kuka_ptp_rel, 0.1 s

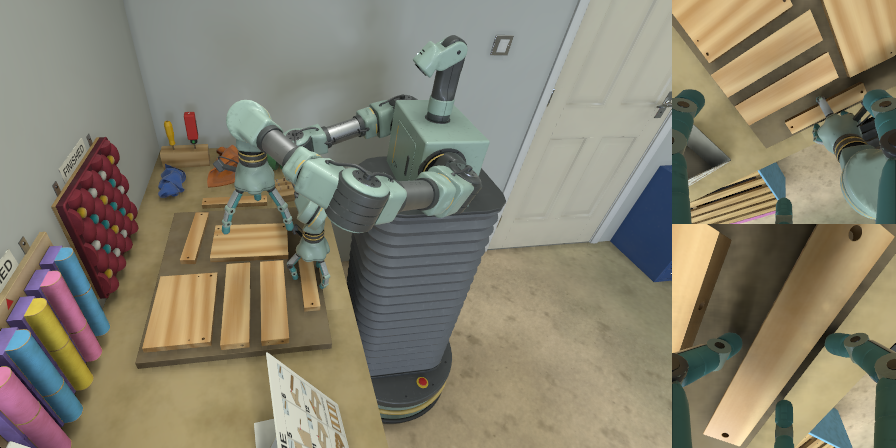R joints 80 -8 -100 91 -131 99 70, 374 138 46, 0 0 -100, -100 0 0, 82, tips 0 -49 146, 42 25 147, -42 24 147. L joints 112 36 -94 90 -115 123 -77, 517 200 325, 0 0 -100, 0 -100 0, 142, tips 0 82 147, 71 -41 147, -71 -41 147. Torso joints 392. Base. Camera 484 946 900, -16 -76 -63, -99 16 6

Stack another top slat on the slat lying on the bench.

R: PTP_REL {A1 -0.04, A2 0.08, A3 -0.04, A4 0.18, A5 -0.07, A6 -0.01, A7 0.12}
R: GRIP(82.3)
